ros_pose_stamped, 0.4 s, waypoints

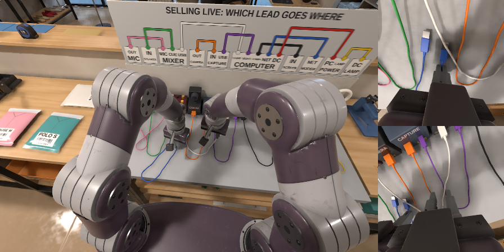R 436 -50 75, 26 -6 -96, -24 -97 0, 25. L 401 100 12, 2 0 -100, -28 -96 -1, 3. Base. Camera 16 8 652, 61 7 -79, 11 -99 0
right_pose: {position: {x: 0.4363, y: -0.0500, z: 0.0750}, orientation: {x: 0.984, y: -0.118, z: 0.134, w: 0.015}}
right_gripper: {position: 0.0251}
left_pose: {position: {x: 0.4013, y: 0.0996, z: 0.0124}, orientation: {x: -0.990, y: 0.143, z: -0.011, w: 0.003}}
left_gripper: {position: 0.0027}
base: {forward: 0.0000, left: 0.0000, turn_left: 0.000}

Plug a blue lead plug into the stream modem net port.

right_pose: {position: {x: 0.4363, y: -0.0500, z: 0.0750}, orientation: {x: 0.984, y: -0.118, z: 0.134, w: 0.014}}
left_pose: {position: {x: 0.3816, y: 0.1062, z: 0.0196}, orientation: {x: -0.990, y: 0.143, z: -0.003, w: 0.001}}
left_gripper: {position: 0.0001}
